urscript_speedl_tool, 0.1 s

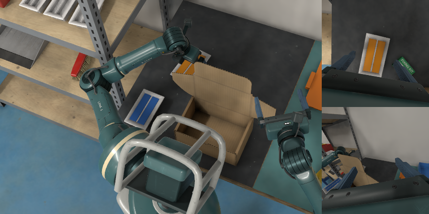R 204 1286 749, -10 14 98, 99 -8 11, 110. L -49 1510 1060, 19 94 28, 82 1 -57, 110. Base. Camera 1599, -9 86 50, 100 10 0

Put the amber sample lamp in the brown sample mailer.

speedl(in_tool([0.000, 0.000, 0.000, 0.00, 0.00, 0.00]), a=5) # right
rq_move(0) # right
speedl(in_tool([-0.008, 0.000, 0.131, 0.00, 0.00, 0.00]), a=5) # left
rq_move(0) # left
set_base([0.000, 0.000, 0.00])
